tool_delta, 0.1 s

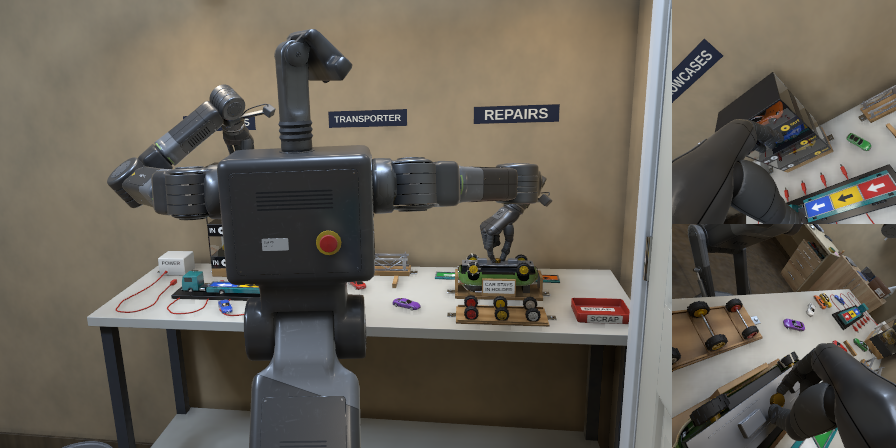R 416 565 1674, 0 100 0, -95 0 -31, 6, tips 16 32 124, 16 61 126, 7 45 62, -10 43 56, -22 42 51. L -258 304 1730, 0 100 0, -5 0 -100, 96, tips 15 12 123, 21 -106 124, 4 -106 125, -13 -107 122, -28 -104 102. Base. Camera 669, -1 26 97, 100 5 0

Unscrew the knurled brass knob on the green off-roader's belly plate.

R499500492500500520501t500499500i500501500m500500500r500500500l500500501 L500500500 B500500500
